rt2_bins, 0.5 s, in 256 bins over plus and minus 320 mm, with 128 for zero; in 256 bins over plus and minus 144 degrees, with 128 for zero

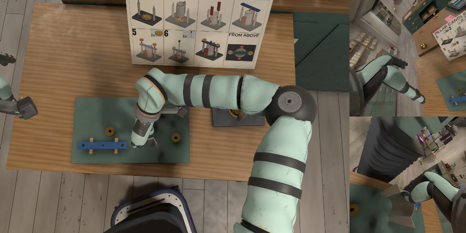R 367 -135 1012, 0 0 -100, -65 76 0, 0, tips 12 34 104, 17 43 105, 3 44 105. L 468 31 1350, 0 0 -100, -100 0 0, 81, tips 13 10 103, 18 -89 104, 3 -90 105. Base. Camera 226 -174 1829, 21 -7 -98, -32 -95 0

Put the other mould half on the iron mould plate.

0 131 82 160 128 127 118 255 128 128 128 128 128 128 128 128 128 128 128 128 128 128 128 0 128 128 128 128 128 128 128 128 128 128 128 128
